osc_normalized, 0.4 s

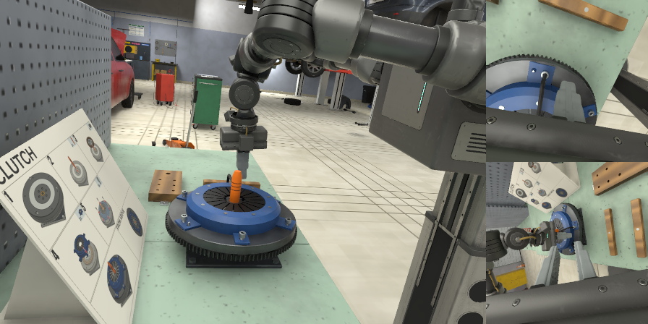R 504 -273 320, 23 78 -59, 16 -62 -76, 24. L 485 -23 130, -8 -9 -99, -97 -23 10, 0. Base. Camera 499 788 406, -2 -96 -29, -99 -2 12

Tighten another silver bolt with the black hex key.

[0.000, 0.000, 0.000, 0.000, 0.000, 0.000, 0.57, 0.095, 0.167, -0.005, 0.168, 0.019, -0.058, 1.00, 0.000, 0.000, 0.000]
